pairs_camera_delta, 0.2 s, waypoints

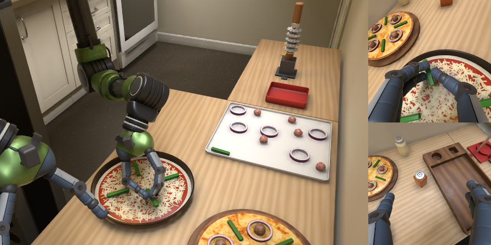R -183 162 488, 43 90 0, -68 33 -65, 126, tips 0 -75 146, 12 74 147, -12 74 147. L -81 159 787, 31 94 -16, -94 33 9, 3, tips 0 11 145, 12 -8 146, -12 -11 146. Base. Camera 1439, 0 -82 -57

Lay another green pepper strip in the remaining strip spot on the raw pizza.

R: position x=+0 y=+0 z=+0 | L: position x=+0 y=+8 z=+5 grip=-2 thumb thumb_x=+0 thumb_y=-1 thumb_z=-1 index index_x=+0 index_y=+0 index_z=+0 middle middle_x=+0 middle_y=+2 middle_z=-1 | base forward=+0 left=+0 turn_left=+0.0
